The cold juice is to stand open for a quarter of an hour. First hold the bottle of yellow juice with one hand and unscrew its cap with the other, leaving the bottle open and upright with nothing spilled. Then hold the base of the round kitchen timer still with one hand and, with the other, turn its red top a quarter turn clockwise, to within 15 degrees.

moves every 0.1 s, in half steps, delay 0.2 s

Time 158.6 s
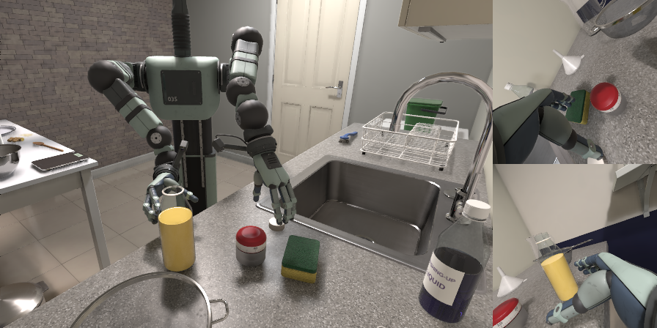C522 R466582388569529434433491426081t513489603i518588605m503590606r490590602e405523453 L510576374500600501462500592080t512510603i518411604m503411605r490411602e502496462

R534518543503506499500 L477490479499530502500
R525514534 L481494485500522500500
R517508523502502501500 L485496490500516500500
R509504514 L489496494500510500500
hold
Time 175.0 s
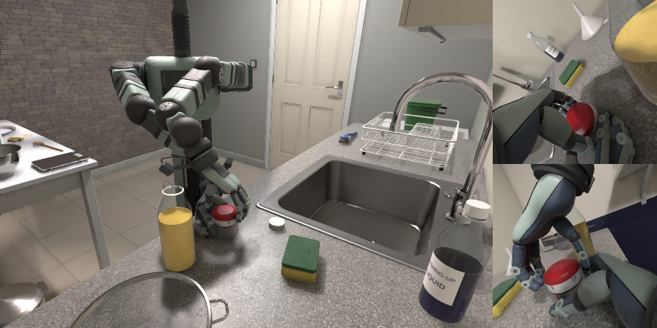C522 R489594389565531431429493430070t513499605i517580607m504582605r490581602e422542462 L488586387500600501408500538062t511498604i517424605m503423605r489424602e473514461

Rt500503500m500495500r500494501 Lt501498500i500501500m500501500r500505500
Rt500505500m500495500r500494500 Lt501483499i500509500m500504499
Rt500506500m500495500 Lt502467495i500517499m500508499
Rt499500500m500495500r500495500 Lt503457489i500524497m500512498
Rt500508501i500498501m500498500r499503500 Li499524497m500513498
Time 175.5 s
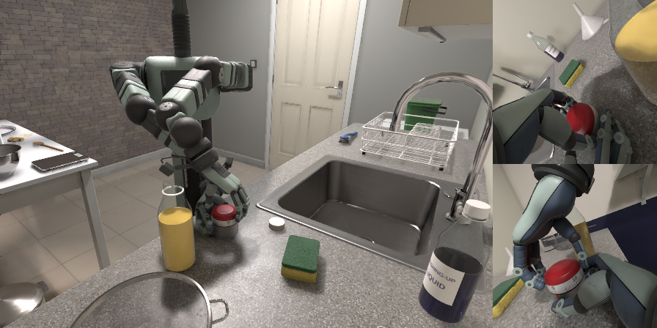C522 R489594389565531431429493430065t513502605i517585606m504575605r490574602e422542462 L488586387500600501408500538057t512496604i518426605m503426605r489430602e473514461

Rt501525498i500488502m500494499 Lt503458488i499526496m500515498r501506499
Rt502541492i500479503m500490499
Rt502541490i500479502m500487498r500501500
Rt502539489i500482501m500482497r500491500 Li499526496r500506500
hold
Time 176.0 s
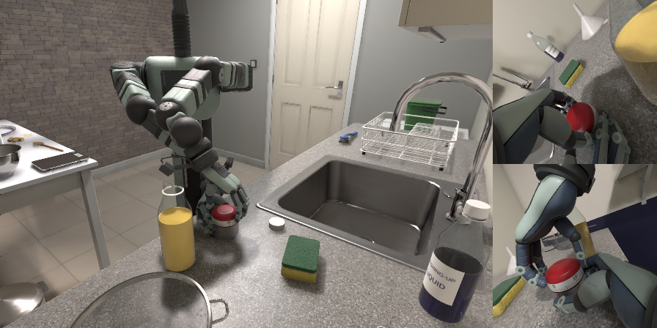C522 R489594389565531431429493430056t513508605i517578607m504576605r490575602e422542462 L488586387500600500408500538054t513493605i518427605m503426605r489432602e473514461

R496498500i500482500
Rt502540488
Ri500484500r500495500
hold
Lt501458487m501514498r501504499
hold
L503498506500508500500
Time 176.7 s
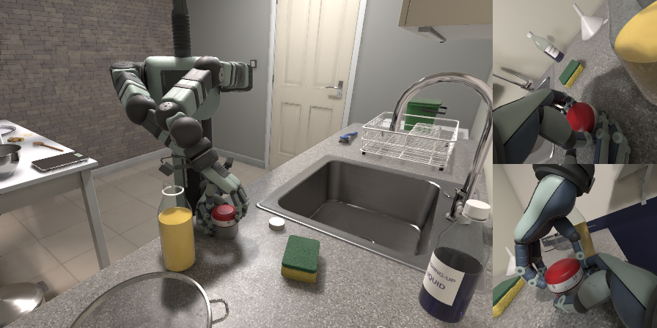C522 R489594389565531431429493430056t513507605i517576607m503574606r490573602e422542462 L488586387500600500408500538054t514493605i518427605m503426605r489433602e473514461

L503498506500526500500
L503498506501548498500
L502498505500570500500
L502498505500582500500t498458487r501505500
L501498507499586502500
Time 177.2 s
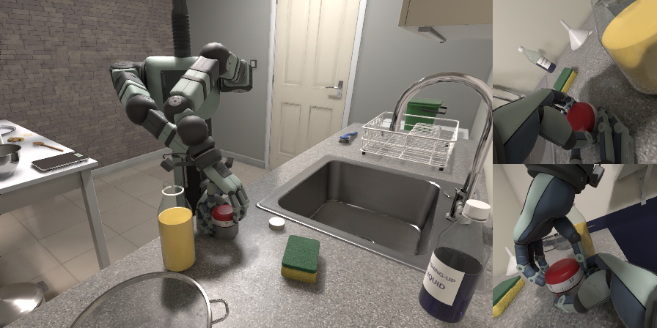C522 R489594389565531431429493430056t514507605i517576607m503574606r490573602e422542462 L488586387500600501426500567054t515493605i518427605m503427605r489433602e482501461

L499500506499586502500
L499500506500586500500
L500500504500586500500
L500500504499586502500
L502500505500578500500
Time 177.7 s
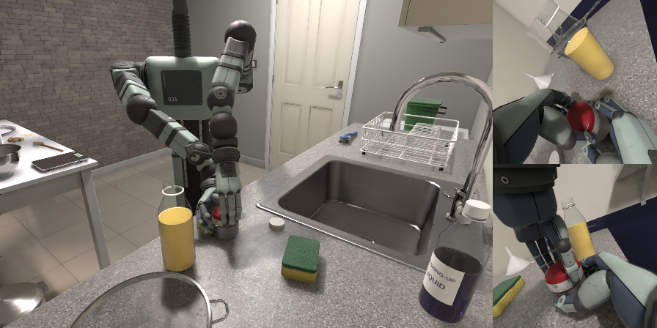C522 R489594389565531431429493430056t514507605i517576607m503574606r490573602e422542462 L488586387500600500489500599054t514493605i518427605m503426605r489432602e496491464

L502500505500560500500
L500500504500538500500
L500498504500518500500
hold
L500500504t498458487m501515497
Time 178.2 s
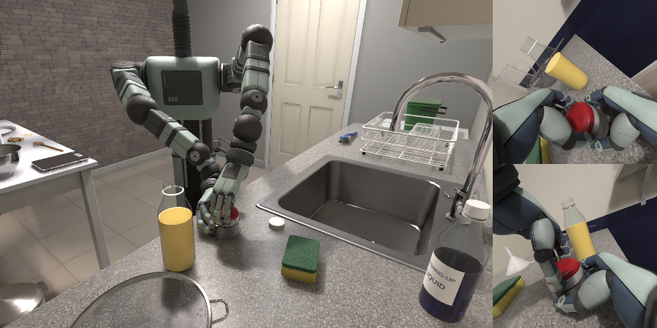C522 R489594389565531431429493430056t514507605i517576607m503574605r490573602e422542462 L489586387500600500542500591054t513493604i518427605m503426606r489432602e508493465

hold
Rt500521497i500492501m500491499r500497500
Rt501500500i500499500m500499500r500499500 L500500504500500500500
Rt500499500i500501500m500501500r500501500
hold
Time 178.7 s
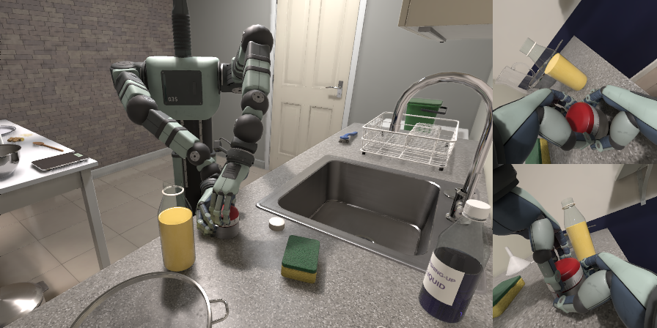C522 R489594389565531431429493430057t514506605i517576607m503574606r490573602e422542462 L489586387500600500542500591054t512493604i518427605m504426605r489432602e508493465

Rt500501500i500502500m500502500r500502500
R496498500m500502500r500503500
R489496508t500498499i500503499m500505500r500507500 Lt503459488
R477492522t499494499i500507498m500508500r499510500
R465486536t498487499i500509498m500510500r499511500 L502494496t505458488
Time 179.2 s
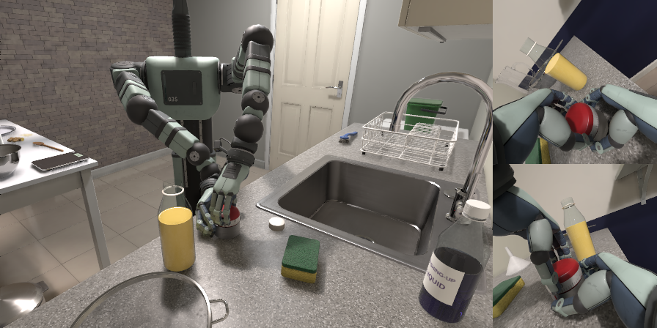C522 R489594389565532431429493430063t514502604i517578607m503577606r491576602e421542461 L489586387500600500542500591054t509493604i519427605m504426605r489431602e508493465

R454482548t499488499i500508498m500510500r499508500 L506488485
R453482550r500507500 L515484467500498500500
R460482545i500502499 L528488452500494500500
R469486538 L532494444498494499500t506458488
R477490526 L530500448498494499500
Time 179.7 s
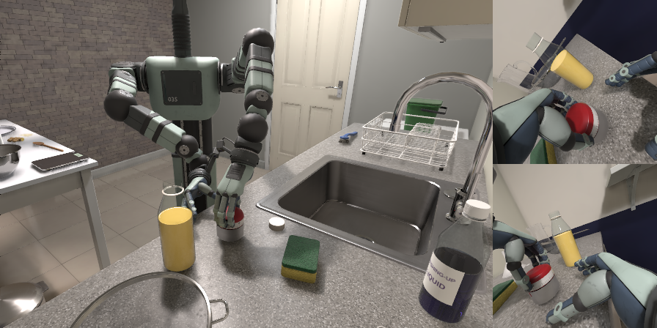C522 R477590400565531431429493430081t513489603i517588605m503589606r490590602e407537455 L493584380500600500540500592054t509493604i519427605m504426605r489431602e509498463

R486494518i500501500 L521504461
Rt500501500 L512508477500498500500
L505508491
L500502500
hold
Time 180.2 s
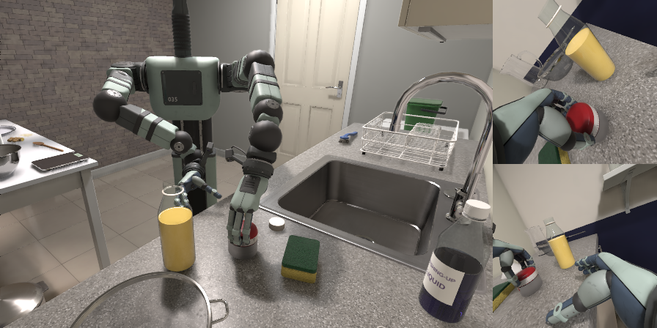C522 R474588404565531431429493430081t513489603i517589604m503590606r490590602e403537454 L499586370500600500537500593054t511493604i519427605m504426605r490432602e509509460

Rt500499500 Lt505458488
hold
hold
hold
hold
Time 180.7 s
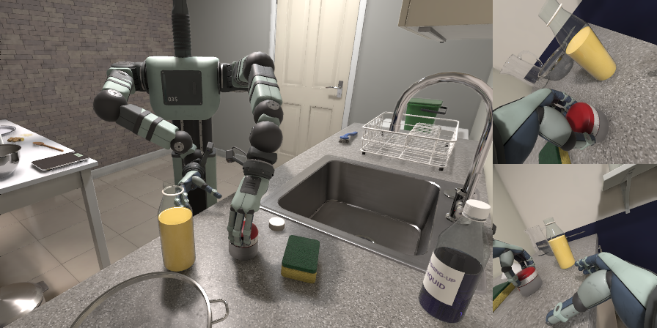C522 R474588404565531431429493430081t513489603i517589604m503590606r490590602e403537454 L499586370500600500537500593054t512494604i519427605m504426605r490432602e509511459

hold
L498498504
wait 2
R497498501
Lt502473496i498516499m500509499r500504499
L498500504t500495500i500503500m500502500r500501500
L498502504500498500500t500501500i500499500m500499500r500499500
hold
Lt500499500i500499500m500499500r500498500
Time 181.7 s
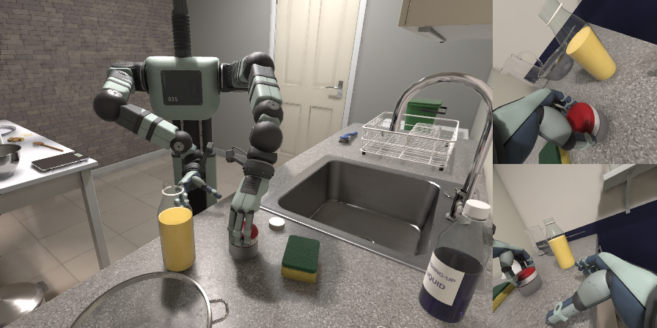C522 R474588404565531431429493430081t513489603i517589604m503590606r490590602e403537454 L499586370500600500537500593057t513496604i518426605m504426605r489432602e509511459

Lt500499500i500499500m500499500r500498500
L498492504t500503499i500496500m500495500r500495500
L498478504t500507499i500492500m500492500r500491500
L498460504t500510499i499492500m500490500r500489500
R498498504 L497444505t500509501i499493500m500490500r500489500
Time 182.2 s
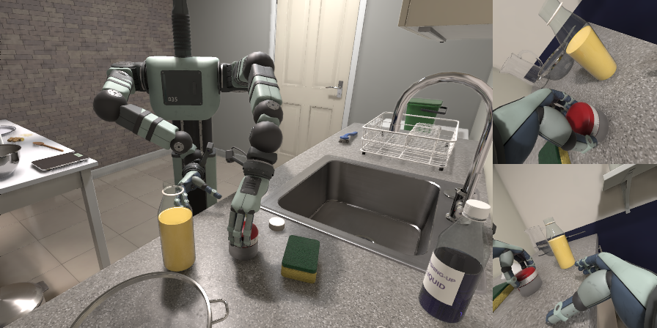C522 R474588404565531431429493430081t513489603i517589604m503590606r490590602e403537454 L499585370500600500537500593062t513498604i519423605m504422605r489428602e509510459

L497434505t500504501i499493499r500491500
L498432504t500502501i500496499
L499438502i500499500m499500500
L498448504500502500500i500501500m499502500
L496458503i500502500m500503500
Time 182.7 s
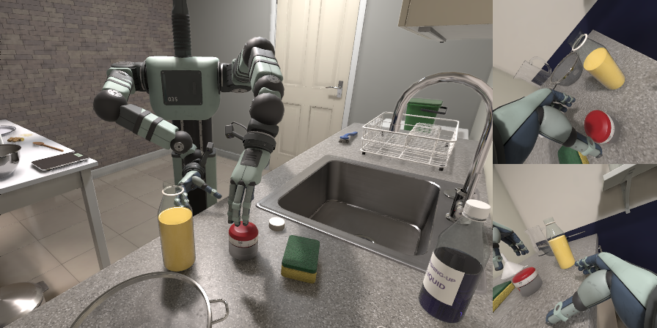C522 R474588404565531431429493430081t513489603i517589604m503590606r490590602e403537454 L499570370500600500537500593080t512508604i518412605m504411605r489414603e509501462

L496468503m500503500
L498480504
L498490504
hold
hold
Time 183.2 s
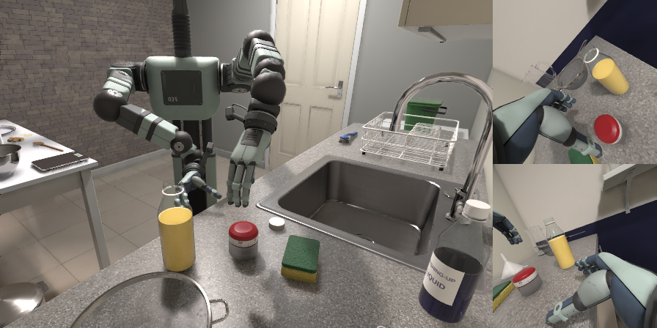C522 R474588404565531431429493430081t513489603i517589604m503590606r490590602e403537454 L499561370500600500537500593080t512507604i518415605m503414605r489414602e509497463

hold
hold
L497498505
L496498507
hold
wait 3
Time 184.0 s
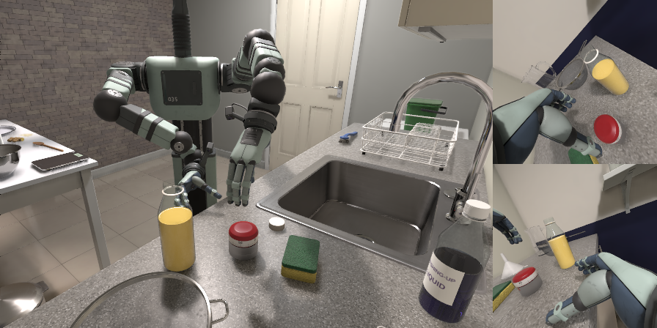C522 R474588404565531431429493430081t513489603i517589604m503590606r490590602e403537454 L499561370500600500537500593080t512507604i518415605m503414605r489414602e509496464

hold
hold
hold
hold
hold
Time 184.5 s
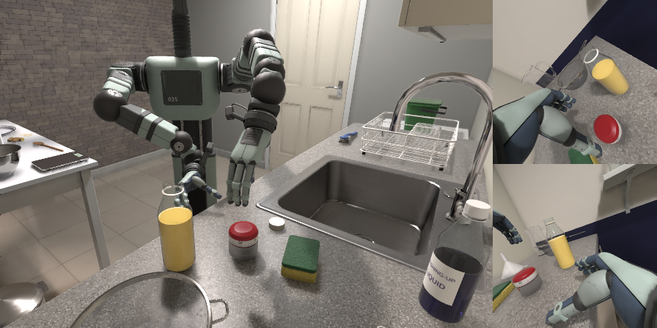C522 R474588404565531431429493430081t513489603i517589604m503590606r490590602e403537454 L499561370500600500537500593080t512507604i518415605m503414605r489414602e509496464

hold
hold
hold
hold
hold
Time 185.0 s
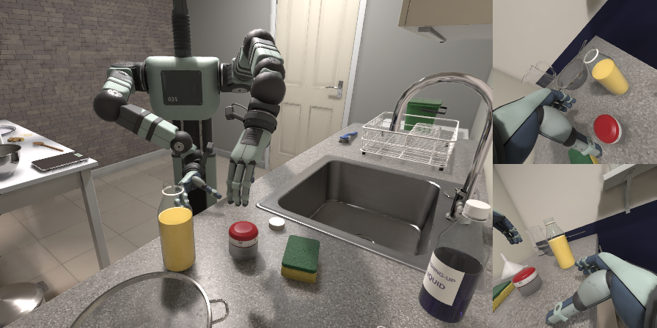C522 R474588404565531431429493430081t513489603i517589604m503590606r490590602e403537454 L499561370500600500537500593080t512507604i518415605m503414605r489414602e509496464

done
